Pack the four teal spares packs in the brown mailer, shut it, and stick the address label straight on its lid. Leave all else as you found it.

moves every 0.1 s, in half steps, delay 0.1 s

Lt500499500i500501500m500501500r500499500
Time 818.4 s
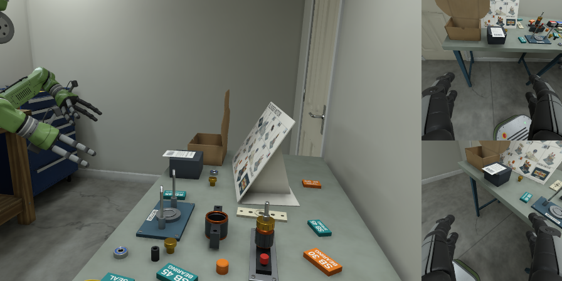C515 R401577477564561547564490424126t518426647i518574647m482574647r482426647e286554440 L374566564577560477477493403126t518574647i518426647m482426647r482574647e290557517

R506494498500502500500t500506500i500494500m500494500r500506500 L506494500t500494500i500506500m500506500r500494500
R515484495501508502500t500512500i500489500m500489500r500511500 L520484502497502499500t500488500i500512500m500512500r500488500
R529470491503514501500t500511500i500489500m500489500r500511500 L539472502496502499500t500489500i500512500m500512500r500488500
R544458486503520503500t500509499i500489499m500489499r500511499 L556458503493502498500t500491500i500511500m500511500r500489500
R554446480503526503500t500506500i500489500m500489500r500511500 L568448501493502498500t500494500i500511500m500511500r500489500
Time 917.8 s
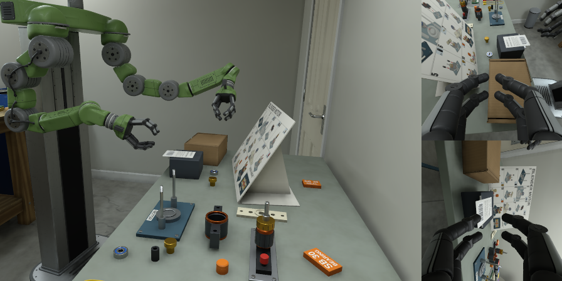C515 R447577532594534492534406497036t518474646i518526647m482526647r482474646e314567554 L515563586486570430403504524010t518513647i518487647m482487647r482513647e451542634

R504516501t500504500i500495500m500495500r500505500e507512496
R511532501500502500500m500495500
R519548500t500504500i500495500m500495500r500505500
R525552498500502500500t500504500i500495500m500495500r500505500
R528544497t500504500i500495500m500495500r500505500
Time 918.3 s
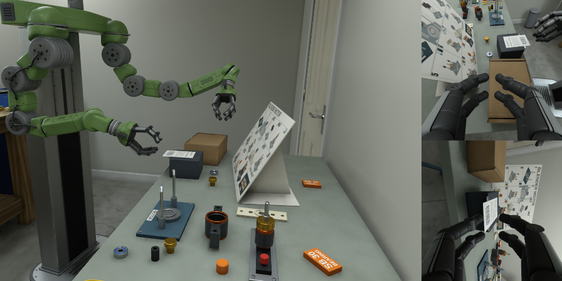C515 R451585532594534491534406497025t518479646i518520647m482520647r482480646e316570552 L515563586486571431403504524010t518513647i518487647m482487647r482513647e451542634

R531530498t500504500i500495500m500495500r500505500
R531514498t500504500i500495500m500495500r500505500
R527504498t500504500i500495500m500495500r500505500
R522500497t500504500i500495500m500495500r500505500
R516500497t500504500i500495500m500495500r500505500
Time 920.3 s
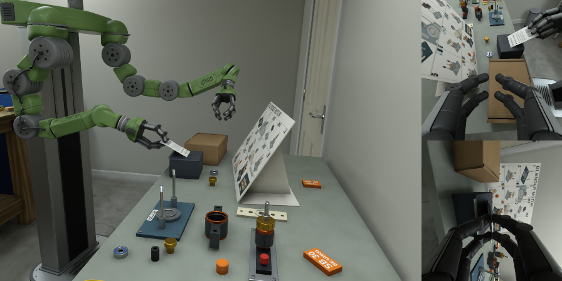C515 R459578533593534491534406497000t518493646i518505646m482506647r482494646e325573550 L515562586486571430403504524010t518513647i518487647m482487647r482513647e451542634

R552464561
R564474578501502502500
R565476584
R562476587501504502500
R556478589501506502500
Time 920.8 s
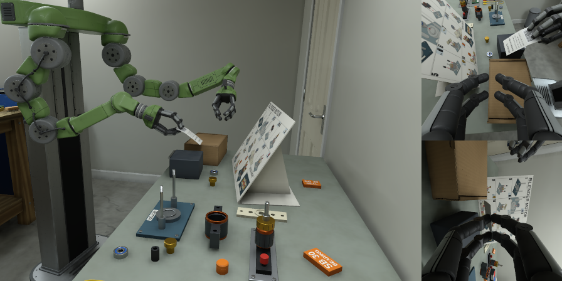C515 R473569550593535489535406496000t518493646i518505646m482506646r482494646e342575543 L516563586486571431403504524010t518513647i518487647m482487647r482513647e451542634

R553482592501508502500
R551486593501508502500
R546494590503508501500t500507497i500489495
R543498585503508501500
R533500567501506502500
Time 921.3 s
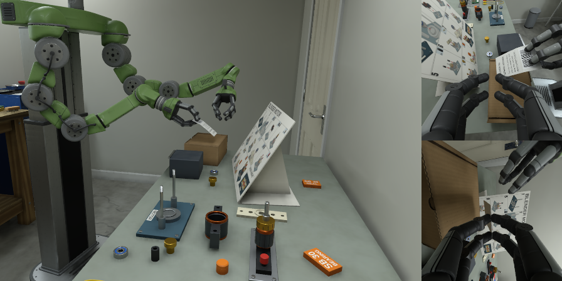C515 R488566574591537482536407493000t518493646i518505646m482506646r482494646e366574551 L516563586486571430403504524010t518513647i518487647m482487647r482513647e451542634

R521500544501504502500
R509500522
hold
hold
hold
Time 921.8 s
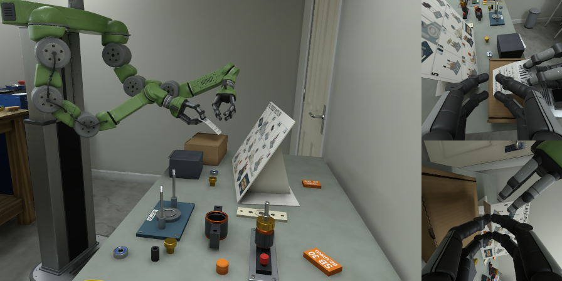C515 R492566582590538479537407491000t518493646i518505646m482506646r482494646e374571558 L516563586486570430403504524010t518513647i518487647m482487647r482513647e451542634

hold
hold
R497512499501500504500i500490496m500487494r500510496e499488496
R497528499501500508500t500505498i500492497m500489495r500509496e499488498
R494538500502500512500i500493497m500490495r500508497e502496499
R492542501503500516500t500504499m500491496r500507497 L495502497
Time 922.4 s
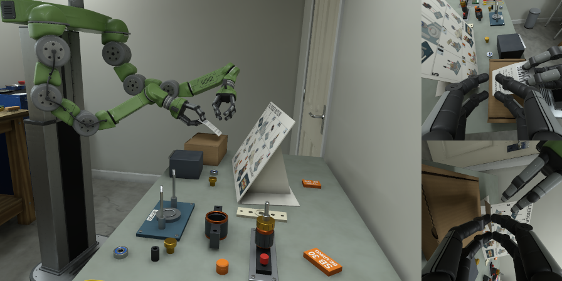C515 R492568582590540480539408491000t518493646i518505646m482506646r482494646e374570558 L516562586486570430403504524010t518513647i518487647m482487647r482513647e451541634

R488536502506500519500i500494497 L491510490
R486530502506500519500t500504498i500495498m500492496r500506497 L484524484
R487524500504500518500 L478532478
R489516499503500516500t500503498 L477536474500498500500
R494510500m500493497 L477538474
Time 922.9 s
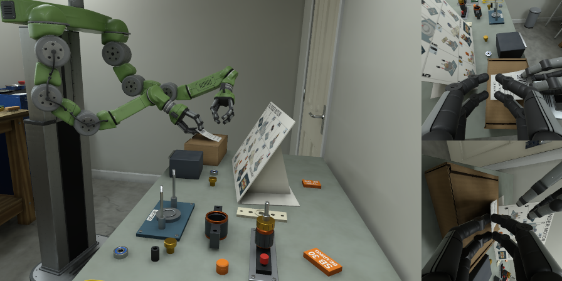C515 R490578583583553481552415488000t518493646i518506646m482506646r482494646e375569558 L514566584486570430403504524010t518513647i518487647m482487647r482513647e448545633

R497504499501500504500i500495498r500506498 L478538478
R499500498501500502500 L482538483
R499498498 L483538487
R499500498 L487534492
L492528496
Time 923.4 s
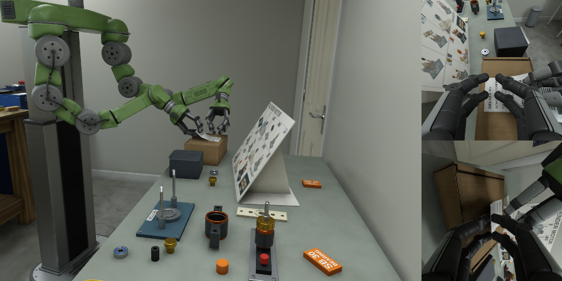C515 R489581583579559482557419487000t518493646i518505646m482506646r482494646e376569558 L509577578487571430403504523010t518513647i518487647m482487647r482513647e443553631

L496522499
L496518499
L497514499
hold
hold
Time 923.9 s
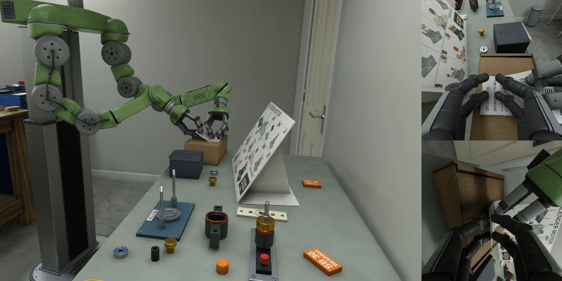C515 R489581583579559482557419487000t518493646i518505646m482506646r482493647e376569558 L508582578487570430403505523010t518513647i518487647m482487646r482513646e442555631

Rt500503499i500497499m500495498r500505498
Rt500501499i500499499m500498499r500502499 Lr500499501
Rt500499500i500501500m500501500r500499500
Rt500498500i500501500m500501500r500498500
Rt500498500i500502500m500502500r500498500
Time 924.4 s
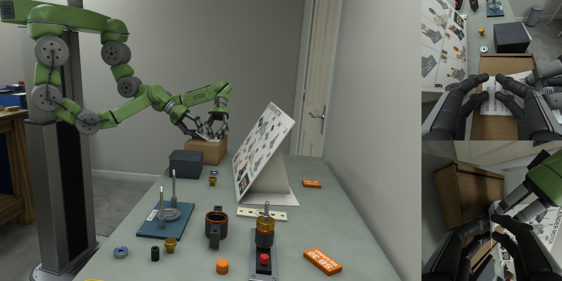C515 R489581583579559482557419487000t518492646i518506646m482507647r482493647e376569558 L508582578487570430403505523010t518513647i518487647m482487646r482513646e442555631

Rt500497500i500503500m500503500r500497500
Rt500494500i500508500m500508500r500493500
Rt500488500i500512500m500512500r500487499
Rt500487500r500487499
Rt500489499r500489498
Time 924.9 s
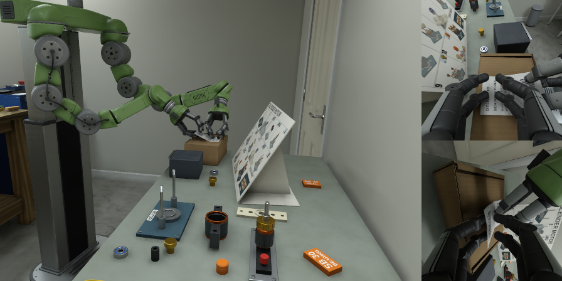C515 R489581583579559482557419487009t518486646i518511646m482511647r482487647e376569558 L508582578487570430403505523010t518513647i518487647m482487646r482513646e442555631

hold
Rt500498500i500499500m500498500r500498499 Lm500499501r500498501
Rt500506499i500495499m500493498r500506499
Rt500508499m500492498r500507499
Rt500506499i500495498 Lr500498501
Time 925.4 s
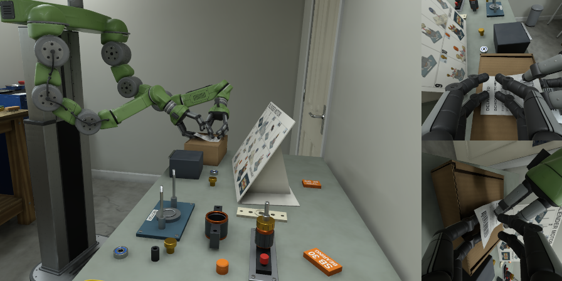C515 R490581583579558482557419487026t518475646i518517646m482517646r482478646e377569558 L508582578487570430403504523010t518513647i518487647m482488647r482514646e442555631

Rt500503500r500505499 Lm500499501
Rt500502500i500497499m500498499r500504499
Rt500501500i500499500m500499500r500502499
Ri500500501m500501500r500501500
Rt500499501i500502502m500502502r500499501
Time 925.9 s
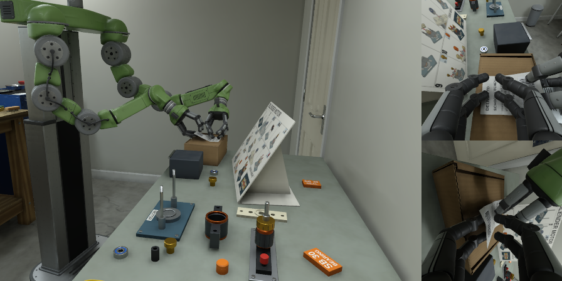C515 R489581583579558482557419487014t518482645i518512644m482511644r482485645e376569558 L508582578487570430403504523010t518513647i518487647m482487647r482513647e442555631

R496498501502500506500 Lm500498500
R494498502503500510500t500499501r500499501
R494498500503500516500
R490498501504500520500t500499500i500506500m500506500r500497500
R485498501504500520500r500496499 Lm500499500
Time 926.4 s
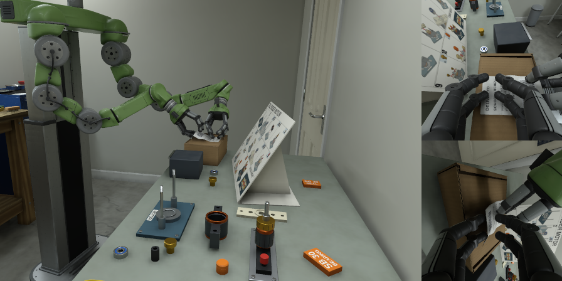C515 R489581583575564483562423486017t518481646i518514646m482513646r482484647e378567559 L508582578487570430403504523010t518513647i518487647m482487647r482513647e442555631

R485498501503500516500r500495499 L496514499
Lm500501500
Rr500499500 Lm500501500
Lm500502500
L502500499
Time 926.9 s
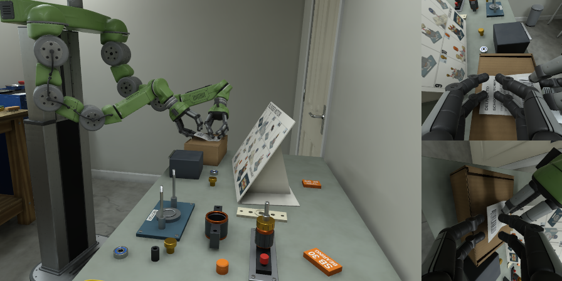C515 R486581584568571485570430484023t518480646i518519646m482519646r482479646e381565560 L508582578487570430403505523010t518513647i518487647m482485647r482512647e442555631

Lm500503500
L499502498
L496502499m500501500r500500499
R496498499
Lm500499500
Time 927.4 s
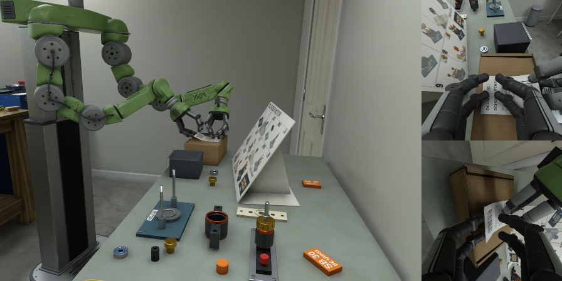C515 R487581584568572485570430484023t518480646i518519646m482519646r482480646e381565560 L508582578486570430403504523010t518513647i518487647m482488647r482512647e442555631

R494500500t500503500i500498500m500497500r500502500
R482504504499500498500t500502500 Lm500499500
R468510506t500505499i500492498m500492498r500508498
R450518508499500496500t501500500i500500501m500500501r500501500
R442524510498500494500t500504499i500495499m500495499r500505499
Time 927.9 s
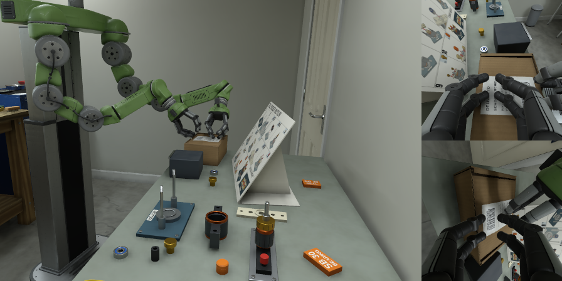C515 R485582584569571484569430484020t518482646i518518646m482517646r482481646e378566559 L508582578487570430403504523010t518513647i518487647m482488646r482513646e442555631

R453534509498502488500t500500501i500501501m500502501r500499501 Lm500498500r500501501
R468544506496502482500t500503499i500496498m500495498r500504499
R484546501495500478500t500499501i500502501m500502501r500499501
R496542499495500478500 L496500499
R506532498497500484500m500503501 L487502498m500501500r500502501
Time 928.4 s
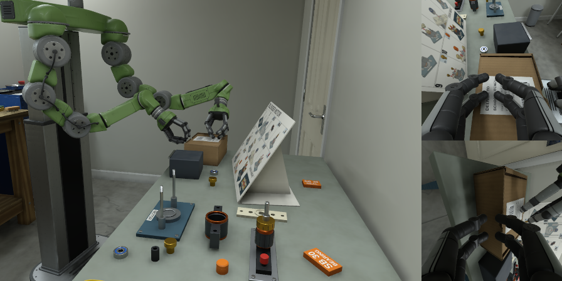C515 R474590587575563482562423486013t519485646i518514645m482513646r482486645e365572554 L508582578487570430403504523010t518513647i518487647m482486646r482512646e442555631

R510520499 L475502500
R508510498 L465504503r500503501
L459504505
L458504505500500500500r500505501
L456504508r500506502
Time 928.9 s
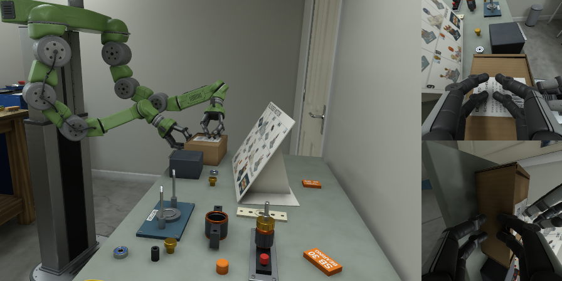C515 R476596586581556481554417487016t519484647i518516647m482516646r482485646e364574553 L503582578487570430403505523010t518513647i518487647m482487646r482510646e436558632

R497498499 L456504508r500506502
L458504507
L465504507m500501500r500505502
L470504506
L480504502
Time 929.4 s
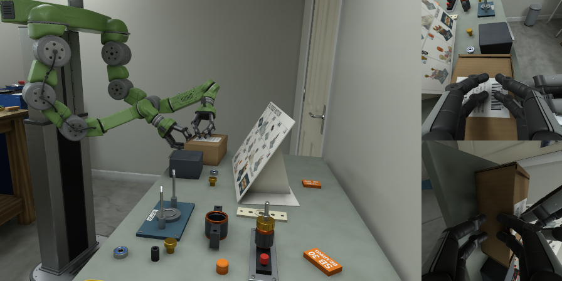C515 R476596586581556481554417487016t519484647i518516647m482516646r482485646e364574553 L493582580488570430403505523010t518513647i518487647m482487646r482512646e427562633

Lr500506502
hold
hold
R482488502t500497500i500503500m500503500r500496500 L496488501t500503500i500496500m500497500r500510502
R466476500t500491500i500509500m500509500r500491500 L497470503500498500500t500509500i500491500m500490501r500517502
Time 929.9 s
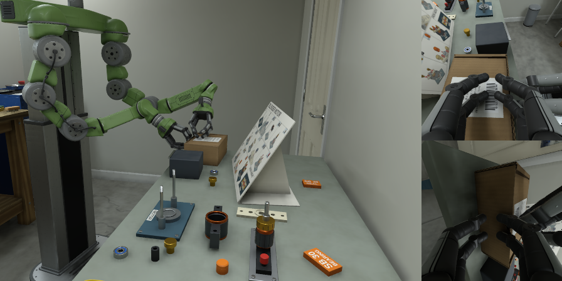C515 R476596586581556481554417487016t519484647i518516647m482516646r482485646e364574553 L490583581487570430403505523010t518513647i518487647m482487646r482512646e426563634

R460456481t500486500i500514500m500514500r500486500 L502444512499492498500t500514500i500486500m500485500r500517500
R459440459t500484500i500517500m500517500r500483500 L508428525499488498500t500517500i500483500m500482500r500514499
R466428440 L515420539500482500500t500514500i500484500m500485500r500510499
R474426428 L520422548500478500500m500490500r500505499e513474519
R480428427 L521426550500476500500i500495500
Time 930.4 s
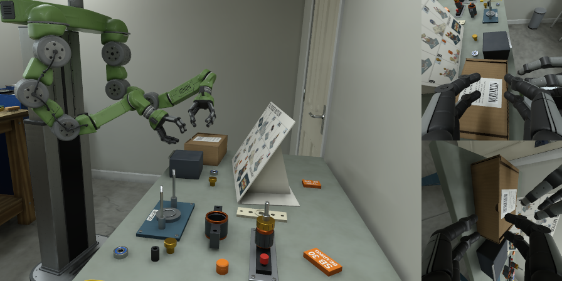C515 R468586581581556482554417487047t519468647i518531647m482530647r482470647e357572548 L492571585492570429402506516041t518529647i518472647m482472647r482532647e427557636

R480434433 L519434546500478500500
R483450449 L514450535500484500500
R489466468 L507466521500490500500
R494484483 L501482510
hold
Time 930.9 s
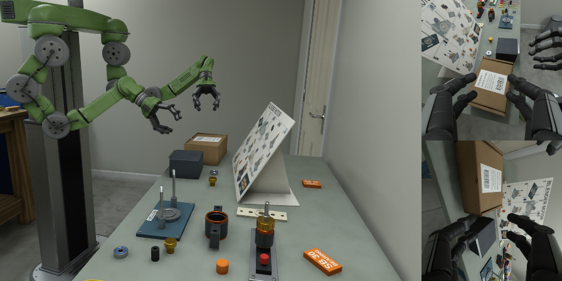C515 R463569564581556482555417487055t519465647i518535647m482535647r482465646e351570544 L498554596506570429400505497054t518535647i518465647m482465647r482535647e429550639

hold
hold
hold
hold
hold
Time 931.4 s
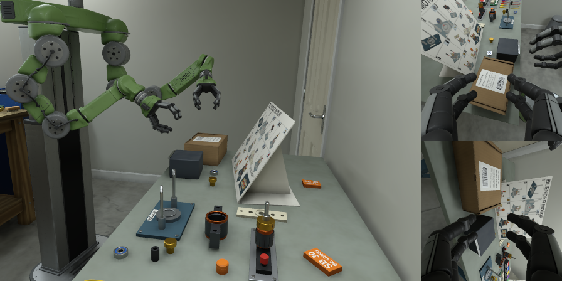C515 R463568563581556481554417487055t519465647i518536647m482535647r482465646e351569544 L498553597506570429400505497054t518535647i518465647m482465647r482535647e429550640

hold
hold
hold
hold
hold
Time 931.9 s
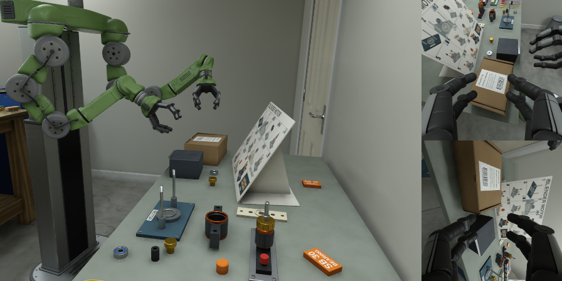C515 R463569563581556481554417487055t519465647i518536647m482535647r482465646e351569544 L498553597506570429400505497054t518535647i518465647m482465647r482535647e429550640

hold
hold
R497498499
done
